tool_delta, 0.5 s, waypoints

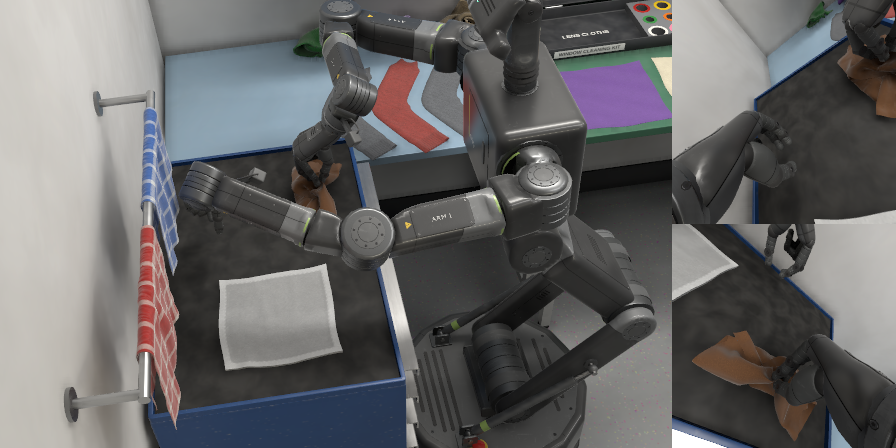R -123 1277 1377, 4 100 0, -99 4 -11, 0, tips 15 35 124, 24 45 124, 7 46 125, -10 43 56, -22 42 51. L -317 1245 1229, 0 100 0, 30 -1 -95, 25, tips 15 -27 124, 24 -66 126, 6 -67 125, -10 -41 66, -22 -39 60. Base. Camera 2286, -4 72 70, 100 6 0

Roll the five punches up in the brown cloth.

R500489513495500500500t501517494i497493497m497493496r500500500l500500500 L500500500500500500499t501500500i500500500m500500500r500500500l500500500 B500500500
